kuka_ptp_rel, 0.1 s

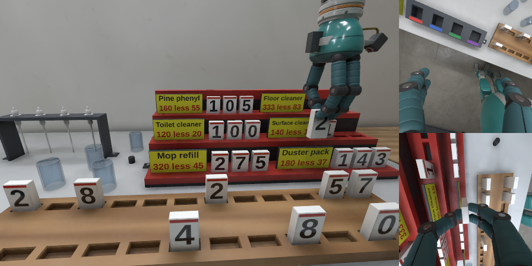R joints 104 91 -93 107 -74 82 52, 424 -370 151, -4 1 -100, -95 30 4, 7, tips 0 -13 145, 12 11 146, -12 12 146. L joints 135 96 -100 116 -61 96 -45, 361 320 295, 0 0 -100, 0 -100 0, 126, tips 0 75 145, 12 -74 147, -12 -74 147. Torso joints 470. Base. Head -21 18. Camera 195 -33 215, 89 -34 -31, -36 -93 0

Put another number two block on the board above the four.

R: PTP_REL {A1 -0.39, A2 0.55, A3 0.55, A4 -4.73, A5 0.33, A6 1.72, A7 -5.01}
R: GRIP(0.0)
